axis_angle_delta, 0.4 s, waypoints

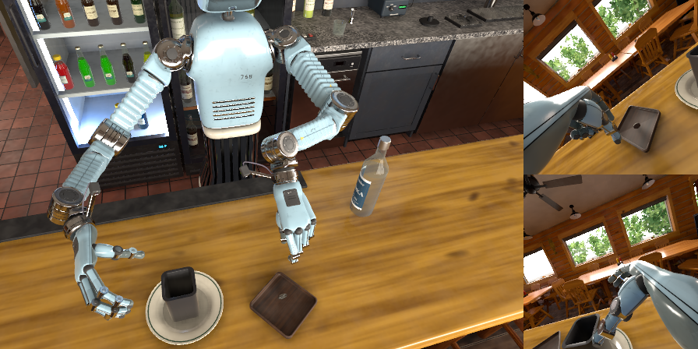R 688 -339 180, 24 85 -48, 97 -18 16, 108, tips 16 22 127, 25 155 127, 6 155 127, -11 156 122, -28 155 103. L 671 18 142, 1 0 -100, -100 0 -1, 14, tips 17 -62 127, 16 -115 127, 7 -70 82, -9 -63 71, -20 -61 63. Camera 1117 -194 864, -68 21 -70, 26 96 3

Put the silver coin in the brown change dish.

right position: 0.0 -0.4 1.0; rotation: 0.02 0.01 -1.00 0.1; thumb: 0.0 0.0 -0.1; index: 0.0 0.0 0.0; middle: 0.0 0.0 0.0; ring: 0.0 0.0 0.0
left position: -0.2 0.1 0.1; rotation: 0.15 0.99 -0.02 0.6; gripper: 1.2; thumb: -0.1 -0.1 0.0; index: 0.0 0.0 0.0; middle: 0.0 0.1 0.0; ring: 0.0 0.0 0.0; little: 0.1 0.0 0.0
